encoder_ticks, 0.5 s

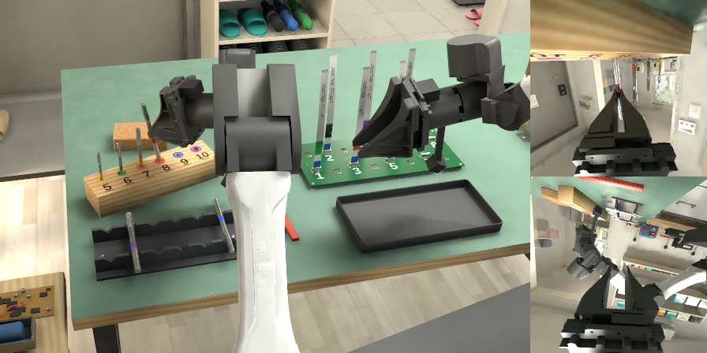R joints 20 9 132 -32 38 -23, 418 -34 163, 26 94 -21, -96 24 -13, 25. L joints 20 51 75 -5 149 29, 662 220 101, 71 65 -27, -68 73 -3, 6. Camera -244 478 721, 71 -37 -60, -43 -90 5
2280,2153,3554,1686,2475,1781,25,2281,2631,2905,1990,3745,2380,6

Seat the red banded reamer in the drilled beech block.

2280,2153,3554,1686,2475,1781,25,2287,2627,2918,1979,3755,2385,0
